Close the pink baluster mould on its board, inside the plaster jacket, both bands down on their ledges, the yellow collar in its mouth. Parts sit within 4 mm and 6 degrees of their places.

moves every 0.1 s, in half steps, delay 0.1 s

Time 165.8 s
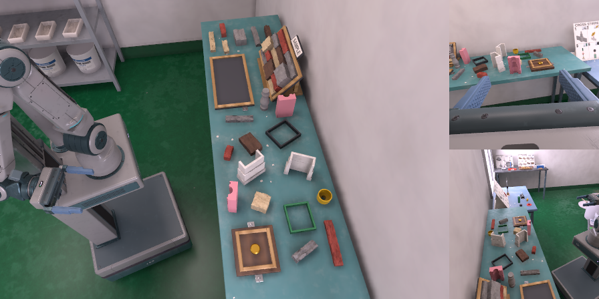C557 R396694341599514498498500400110e367615386

hold
B505500500
B518500500
B534500500
B547500500
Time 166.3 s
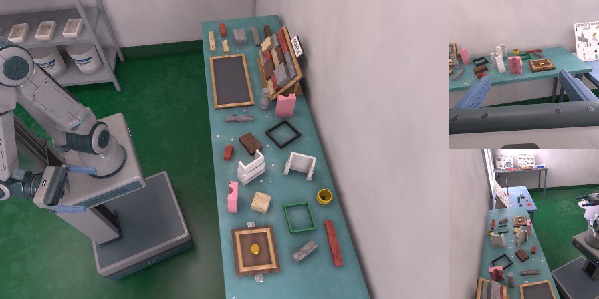C557 R398694342599513498498500400110e369615387

B550500500
B545500500
B532500501
B515500501
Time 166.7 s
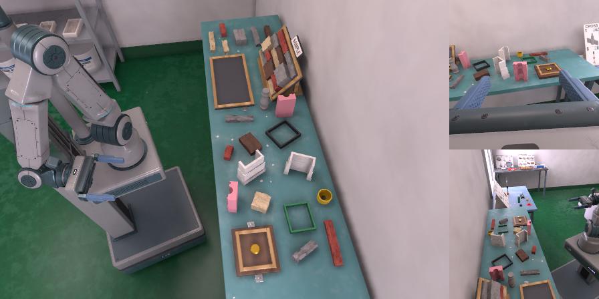C557 R419694351599514498498500400110e387615395

hold
hold
hold
hold
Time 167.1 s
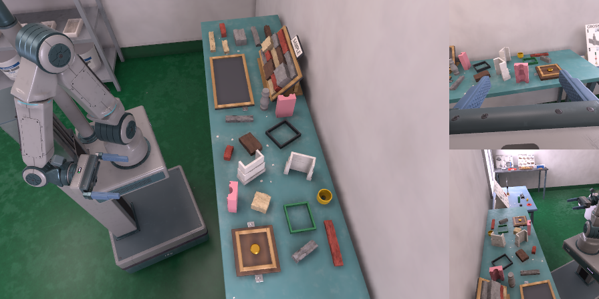C557 R420694352599514498498500400110e391615396

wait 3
R501502499
R503502497503500500500
R505504497
R508506494504500501500
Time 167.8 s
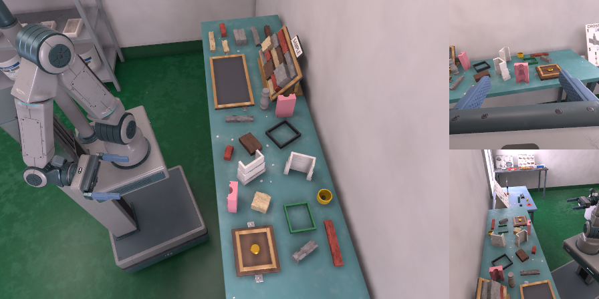C557 R420694351599514498498500400110e391615396

R509508492506498502500
R511510491506498502500
R514512491507500501500
R516514490509500502500e510504480
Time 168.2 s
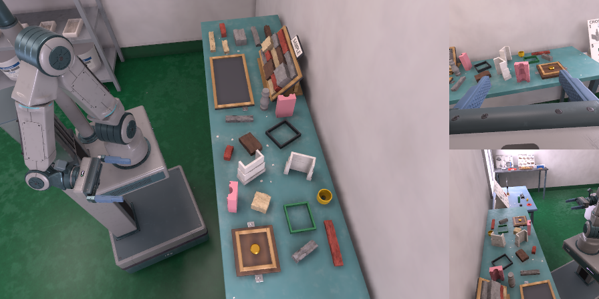C557 R422696350599515500499504400110e391616394

R518516489510498504500e513504477
R521518489510498504500e513504477
R521520489512500505500e513504477
R523524489513498506500e518504476
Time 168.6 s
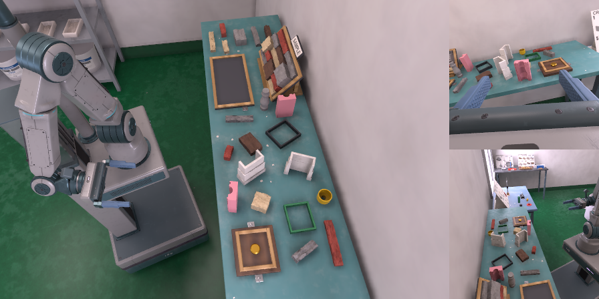C557 R426700348599517502500511401110e393616389

R526526488512498508500e521506476
R529528488512498508500e524506476
R531528490513498509500e528506477
R533530489513498512500e534508477
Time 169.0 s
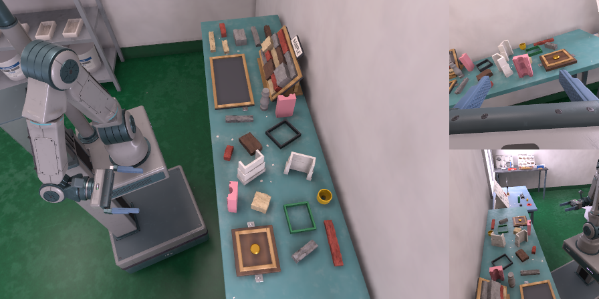C557 R431704345598521504500519402110e397618384

R535534491512498513500e540508479
R536534492512500513500e543508482
R537536495511500515500e547510486
R538536496511498515500e552508490
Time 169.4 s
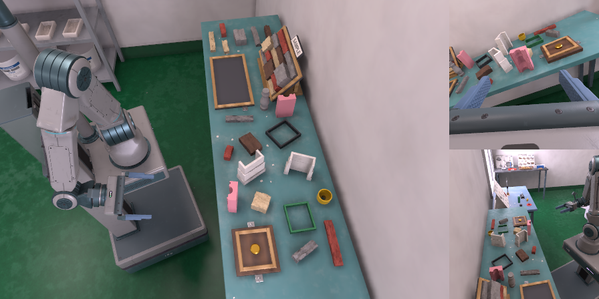C557 R438711343595529509500529404110e406620379

R540538498510498516500e553512494
R538536499508498518500e555512501
R537534501507498519500e560510508
R538534502504498520500e562512512
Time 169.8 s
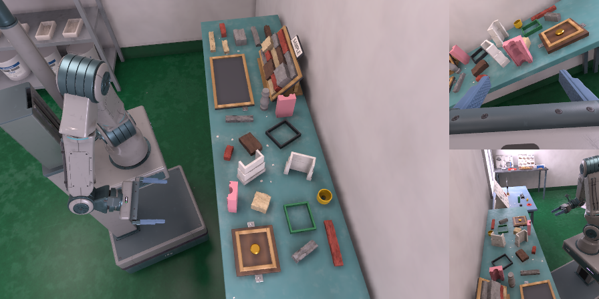C557 R447720343590541513497536407110e417622377

R538532502503500521500e562514520
R540530503501500520500e563514526
R539528505500498518500e561514530
R539524505497498519500e558514538
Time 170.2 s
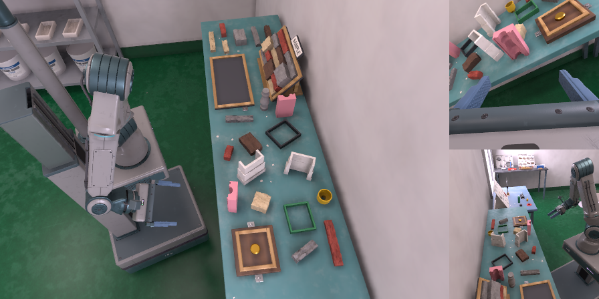C557 R455727343583553515492538408110e431625381

R540520506495500517500e555514546
R539516508494500516500e553514549
R539512508492500515500e549514554
R539506508491498513500e542514558
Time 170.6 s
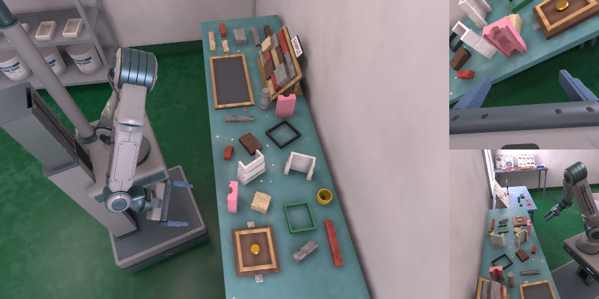C557 R464732344575564514488534407110e443628390

R540504509489498512500e538516563
R540500509488498511500e532514563
R539496510488498508500e528514565
R538492512488500505500e522514565
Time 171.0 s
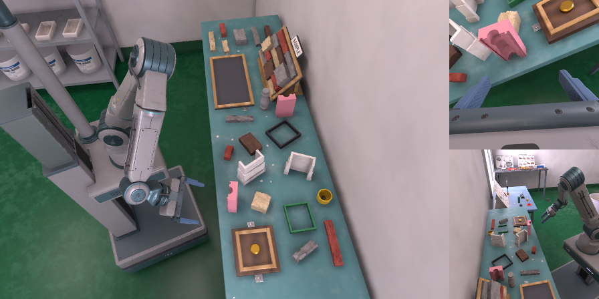C557 R472733346568572510487525404110e451631403

R538488515488500505500e517514566
R538486515488498505500e512512562
R536486513487498502500e508512558
R535484515489498501500e504512556
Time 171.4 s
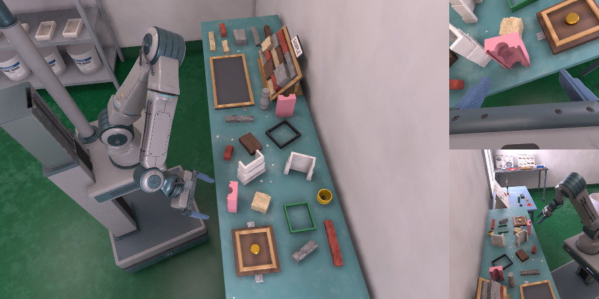C557 R480730349565576503487516402110e455634417

R532482518490498499500e501510554
R531482517490498499500e499510550
R526482515490498499500e497510546
R524482516491498498500e495508541
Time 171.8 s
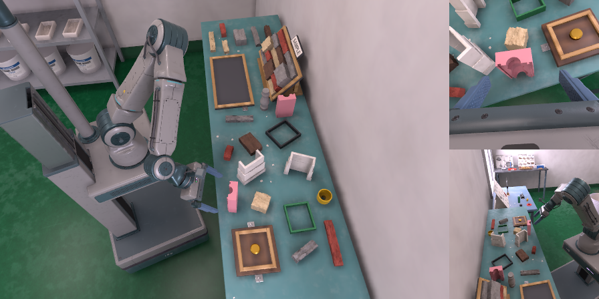C557 R487727352565576498488508401110e455637429

R521484513494500498500
R519488512494500498500
R515488510496498499500
R510490509496498499500
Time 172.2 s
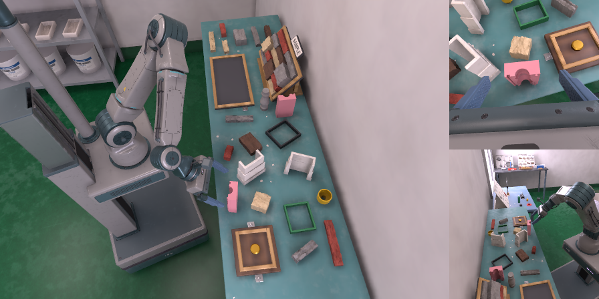C557 R492723355566575494489502401110e454638436

R506494505
R504498504
hold
hold
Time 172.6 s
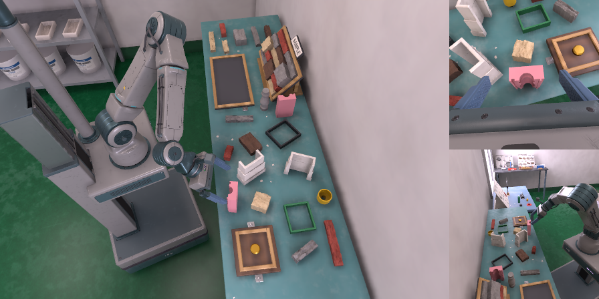C557 R494722357566575493490500401110e453638439

hold
R504512498500500500486e514510499
R510526495
R514542493
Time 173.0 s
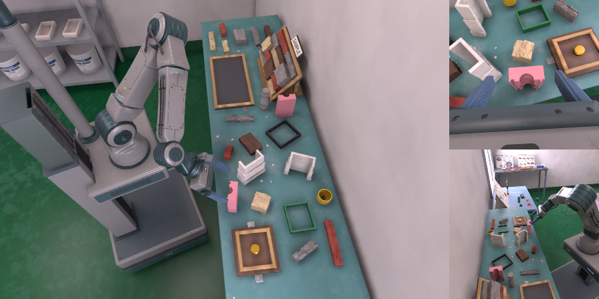C557 R494724356566575493490500401096e454639439

R517550493
R517548496499502501500
R515540498e531530495
R510526501
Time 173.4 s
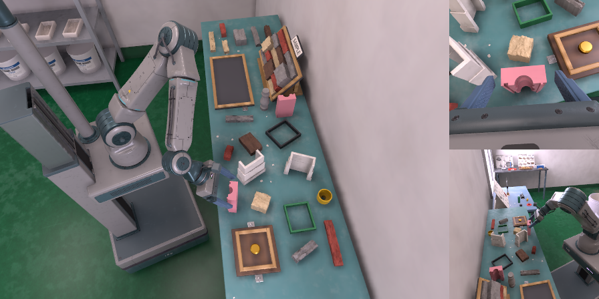C557 R498734355566575493489500401096e461643435

R506518500
hold
hold
hold
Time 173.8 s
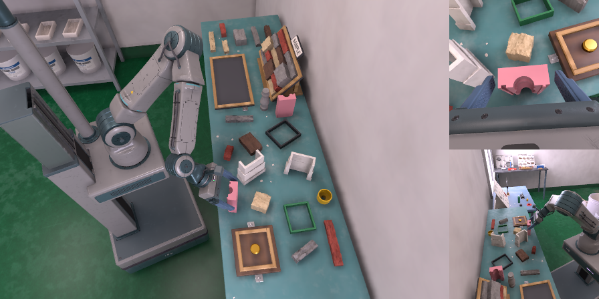C557 R499737355566575493489500401096e464647435

R500500500500500500466
hold
hold
hold
hold
